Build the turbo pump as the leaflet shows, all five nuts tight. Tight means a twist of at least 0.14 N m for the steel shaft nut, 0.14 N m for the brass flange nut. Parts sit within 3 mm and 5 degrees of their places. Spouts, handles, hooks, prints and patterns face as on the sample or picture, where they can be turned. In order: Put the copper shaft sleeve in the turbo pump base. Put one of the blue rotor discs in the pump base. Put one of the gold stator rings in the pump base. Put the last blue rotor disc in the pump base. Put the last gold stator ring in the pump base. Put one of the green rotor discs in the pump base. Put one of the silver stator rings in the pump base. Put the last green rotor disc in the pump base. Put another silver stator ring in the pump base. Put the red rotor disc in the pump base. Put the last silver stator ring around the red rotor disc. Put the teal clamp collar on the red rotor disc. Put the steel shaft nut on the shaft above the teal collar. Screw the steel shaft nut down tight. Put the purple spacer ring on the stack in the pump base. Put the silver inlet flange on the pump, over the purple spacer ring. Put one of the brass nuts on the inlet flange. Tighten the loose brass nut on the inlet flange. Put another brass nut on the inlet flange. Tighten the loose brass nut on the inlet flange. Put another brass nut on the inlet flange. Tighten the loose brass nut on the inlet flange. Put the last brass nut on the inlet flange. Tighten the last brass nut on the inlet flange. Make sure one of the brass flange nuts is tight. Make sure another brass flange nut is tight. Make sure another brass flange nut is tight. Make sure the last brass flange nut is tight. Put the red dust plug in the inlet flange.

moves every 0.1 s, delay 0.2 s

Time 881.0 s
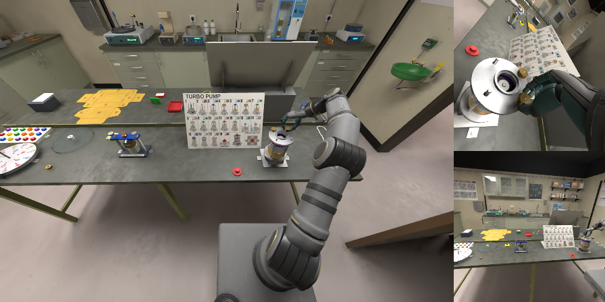C550 R576620392496600503417495555020t512523604i520555605m505555604e569570308 E500550

R500501499500572499500
R500501499500567500500t503516495
R500501500501561500500t504514496m500495499
R499501501501559500500
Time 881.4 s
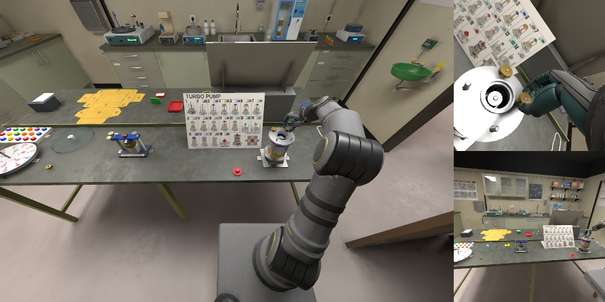C550 R576621392499600503481497598019t511524604i521555605m505556604e556554296 E500550

R500501501501559499500t504513497
R500501501500562499500t503512497
R500500501500567498500
R501500502500572498500t504511497
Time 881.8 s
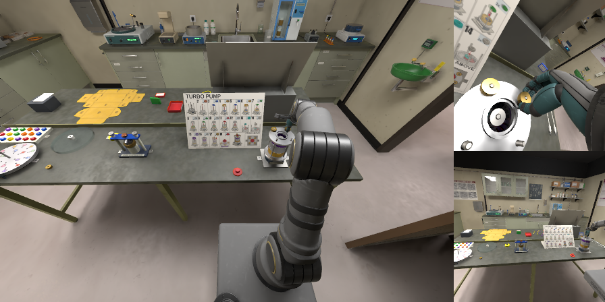C550 R576621392501600504547496588019t512524604i521556605m506556604e541552295 E500550

R501500502500575497500t504510498i498493498m499495499
R501500502500572498500m499497499
R500500501500564498500t502510497i498495498m500498499
R500501500499549499500t502510498i499496499m500500499
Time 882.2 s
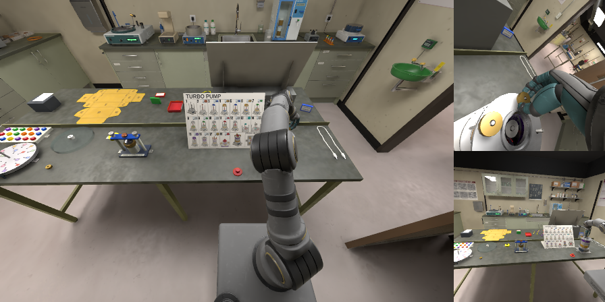C550 R577620392503600501595497530020t513523604i521555605m505555604e527563307 E500550

R500501500499529499500t502509498
Rt503511497i499495499m500498499
Rt503514496i499493498m500496499
Rt503515496i499492498m500495499
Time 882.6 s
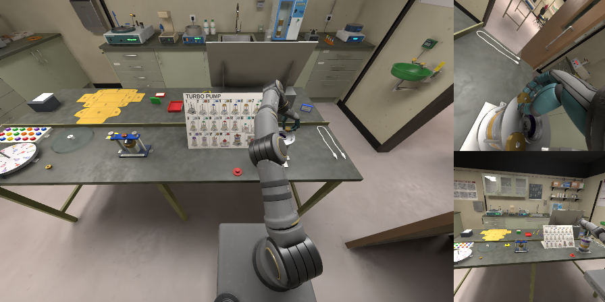C550 R576620392505600499595495469021t512522604i520555605m505556604e532581321 E500550

Rt503516495i499491497
Rt502512497i499493498m500496499
Rt501505499i499497499m500499499
R501500500500498500500t500499500i500501500m500501500
R501499500500496500500t500499500i500502500m500502500
R501498500500492500500t500498500i500502500m500502500
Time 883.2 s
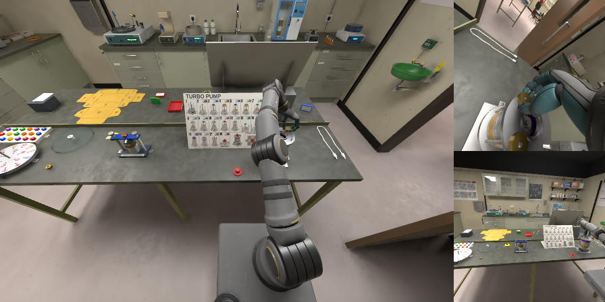C550 R576621392505600498594495466021t513522604i520556605m505556604e533582323 E500550

R501497500500481500500t500498500i500503500m500503500
R501496499500467500500t500495500i500504500m500504500
R500497499500450500500i500504500
R500498498500437500500m500503500
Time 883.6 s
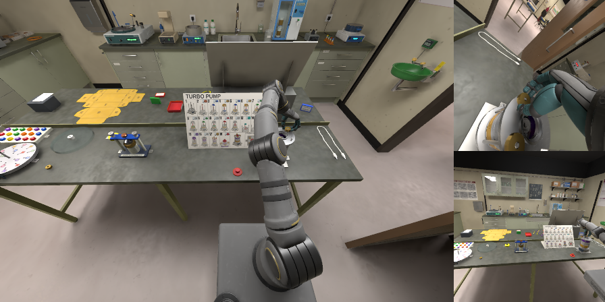C550 R576620392505600499598495479026t512520604i520559605m505558604e530579320 E500550

R500500498500429501500m500502501
R500502498500427501500
R500502499501430501500
R500500500501435500500
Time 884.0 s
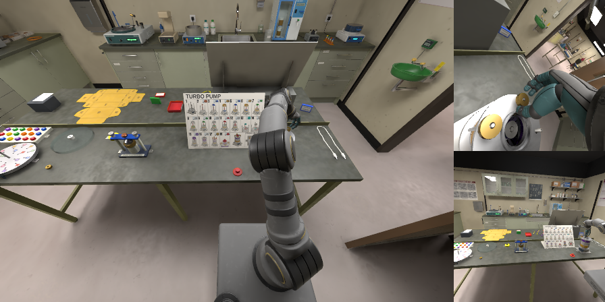C550 R576620392504600501588496547033t512516604i520562605m505562605e527562306 E500550

R501498500501439500500
R502497500501441500500
R503497501501440500500
R504497502502436501500t497501500
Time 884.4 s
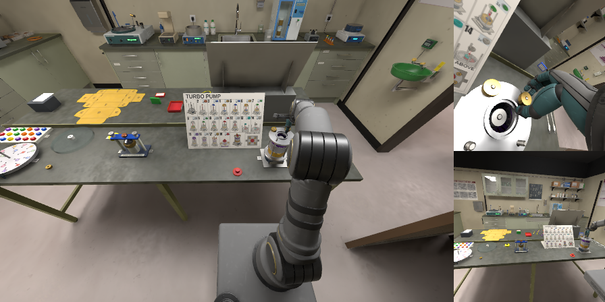C550 R575620392502600503533497594034t514515605i520562605m505562605e542552295 E500550

R505497502502431502500t494501500
R506497502502427502500t491501500
R508497502501427502500t487501500
R504501501500434502500t496500500
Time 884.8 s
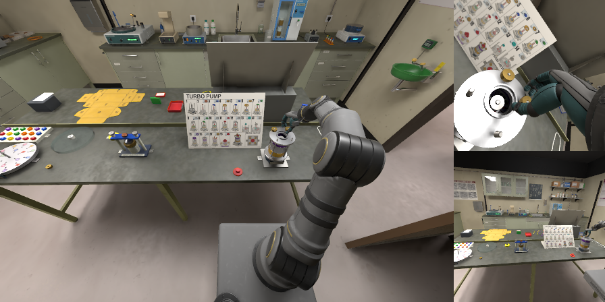C550 R575620392500600503462497592033t519516605i520562605m505562605e558554296 E500550

R502503500500444502500t500499500
R502504498500461501500
Rt501500500
R501502498t501500500
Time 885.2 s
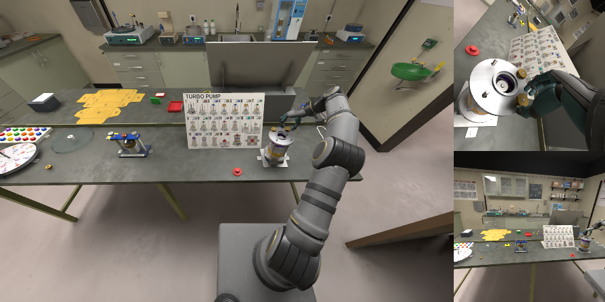C550 R576620393496600502410495543033t512516605i520562605m505562605e570573310 E500550

hold
hold
hold
Rt500504500i500497500m500496500
Rt500506500i500496500m500495500
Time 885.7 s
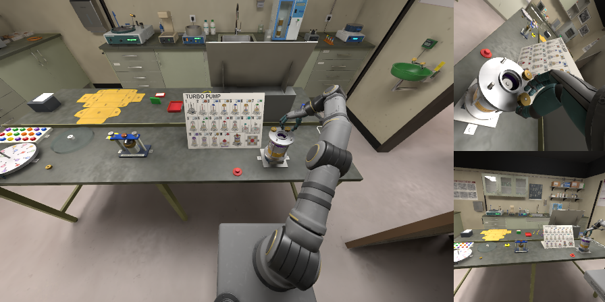C550 R576620392496600502405495532034t513516605i520562605m505562605e571582315 E500550

Ri500496500m501495500
Rt500504500i500496500m501496500
Rt500503499i499500500m500499499
Rt501508498i499498500m500497499
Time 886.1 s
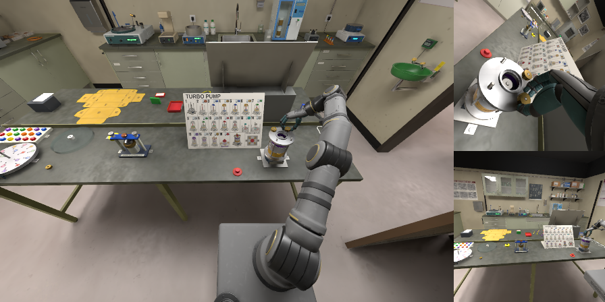C550 R576621392496600502405495532025t513521605i520558605m505557606e571582315 E500550

Rt501508498
Ri500497500m500496499
Rt501508498i500497499m500495498
R499499500500501500500t501510498i500496499
R499499500500502500500t501512497i500496499m499494498
R500499500500505500500
R499499500500510501500t501514496i499495499
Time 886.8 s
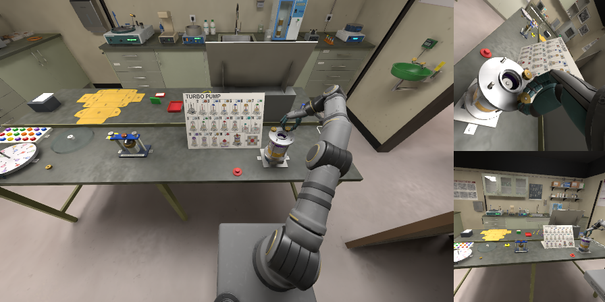C550 R576621392496600502406495532021t513522604i520556605m506556605e571582315 E500550

R499499500500523500500t501515496m500494498
R499499500500536500500i499494498e485449469
R499499500500552500500t502516495m500493498
R499499500500562500500m500494498
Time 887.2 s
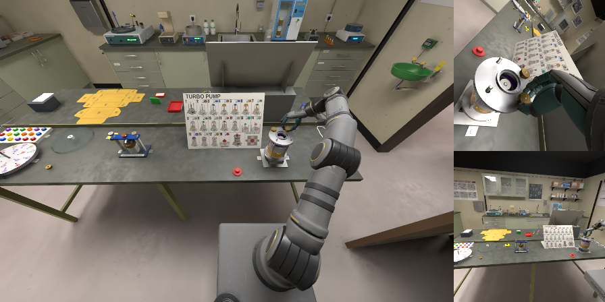C550 R576621392496600502412495546020t513523604i520555605m505555605e571576312 E500550

R499500499500569500500
R499500499500570500500t501515496i499495499m500495498
R499500499500567500500
R499500500500563499500
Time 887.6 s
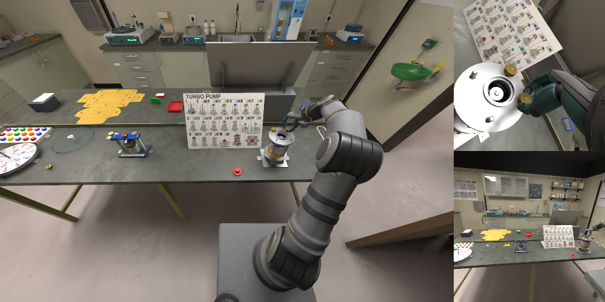C550 R576621392498600504461496592020t513523604i520555605m505555605e561558300 E500550

R499500500500560499500m500493498
R499500501501559499500t502512497
R500500501501557499500m500493498
R500499501501554499500t503511497
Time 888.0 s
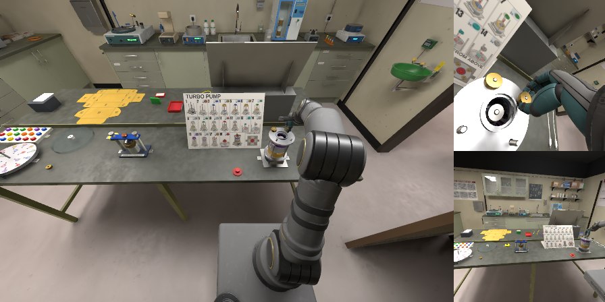C550 R576621392501600503532497595020t512524604i520556605m505556605e547552294 E500550

R500499501501544498500t505510498
R500499501501528498500t506509498
Rt506508498i499495498
Rt506508498i499495499m499494498
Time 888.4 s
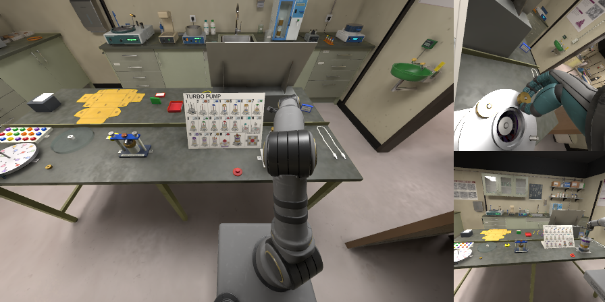C550 R576621392503600503578496563019t509525604i520556605m506556605e532555299 E500550

Rt505508498
Rt504509498
Rt504510498i499494498
Rt504509498
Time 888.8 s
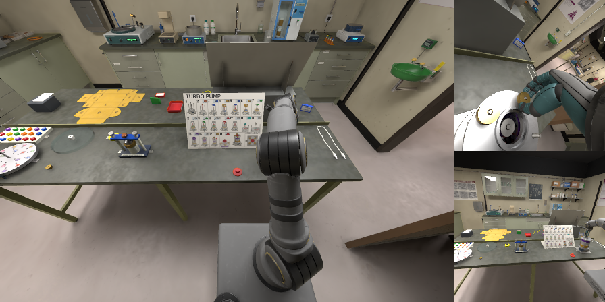C550 R576621392504600503582495557019t512524604i520556605m505556605e529557301 E500550

R501500501500507500500t504508498i499495498m500495498
R501500501500521500500
R501500501500539500500t504509498
R501500501500555500500t504512497i499493499m500494498
R501499501500562500500t503516495i499492498m500493497
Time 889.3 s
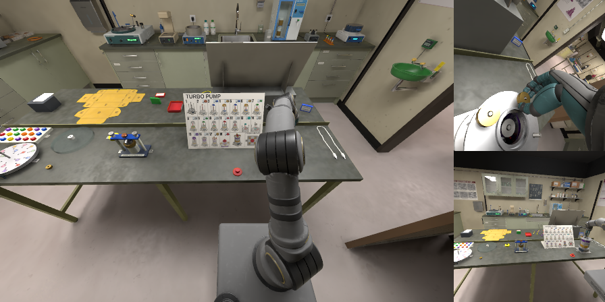C550 R576621392504600503585495552020t512524604i520556605m505555605e528558303 E500550

R501499501500560500500
R500500501500547500500t503514496i499494498m500495498
R500500500500529500500t503512497i499495498m500496498
Rt504510498i500496499
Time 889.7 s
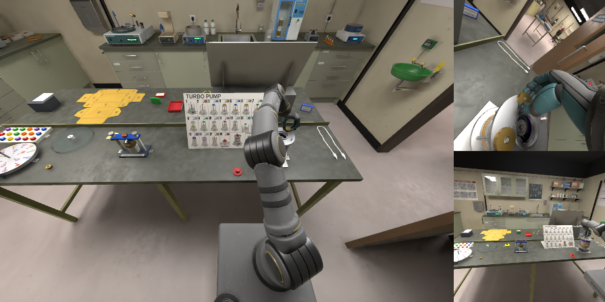C550 R576621392505600500599495491019t512523604i519555605m505555605e527573316 E500550

hold
hold
Rt502508498i499495499m500496499
Rt502506498i499496499m500497499
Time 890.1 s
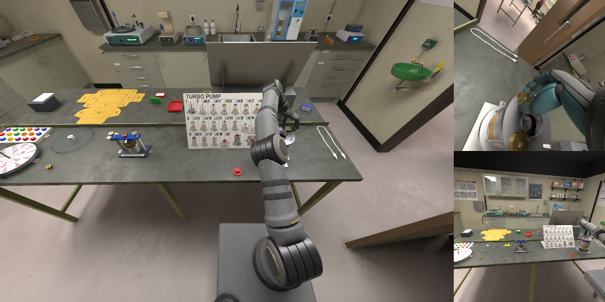C550 R576621392504600499594495466020t513523604i520556605m505555605e533582322 E500550

Rt501502500i500499500m500499500
Rt500499500i500501500m500501500
hold
R501500500t500499500i500502500m500502500
Rt500498500i500503500m500502500
Rt500494500i500505500m500505500
Ri500503500
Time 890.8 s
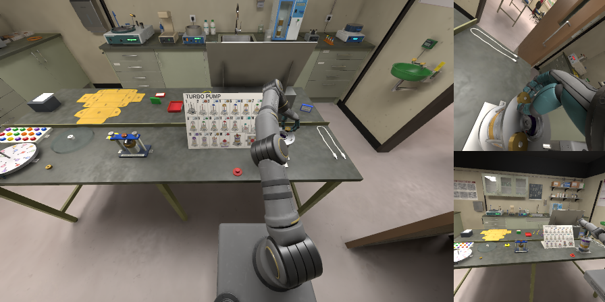C550 R576621392504600499594495466024t513521605i520558605m505557605e533582322 E500550

Rt500496500i500502500
Rt500499500
hold
R501499499499499500500
R501497499499498500500
R501496499500496500500
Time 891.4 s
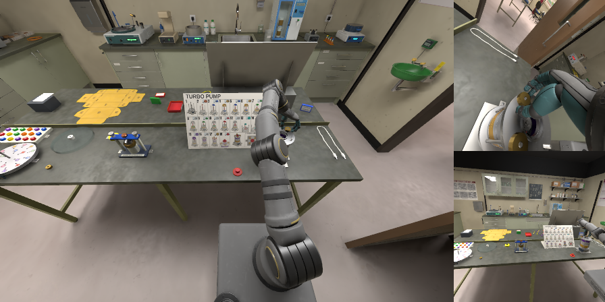C550 R576621392504600499594495466034t512516605i520562605m505562605e533582322 E500550

R500496500500492500500
R500497500501480500500
R500498500500467500500
R501498499500451500500
